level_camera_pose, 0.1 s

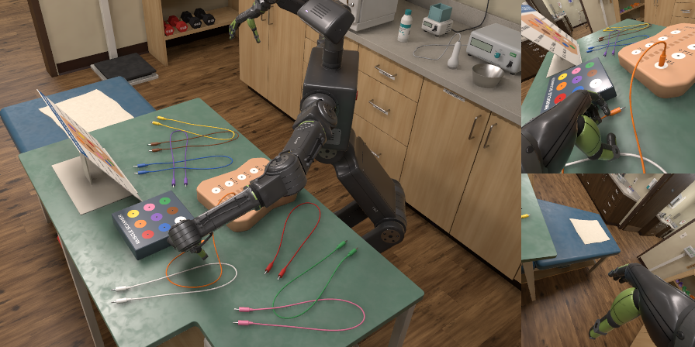R -54 879 2009, 1 100 -1, -94 1 33, 96, tips 15 -12 123, 21 106 124, 4 106 125, -13 107 122, -28 104 102. L -163 1066 995, 28 94 17, 56 -2 -83, 23, tips 16 -18 106, 21 -68 113, 6 -44 74, -10 -40 66, -21 -39 59. Base. Camera 1989, 1 62 78, 100 -1 0
R486720752501600499406501533096t500500500i500500500m500500500r500500500l500500500 L459767499528594517556498417023t500500500i500500500m500500500r500500500l500500500 B500500500

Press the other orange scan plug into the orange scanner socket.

L459767499528594517556498417025t500500501i500495505l499500500
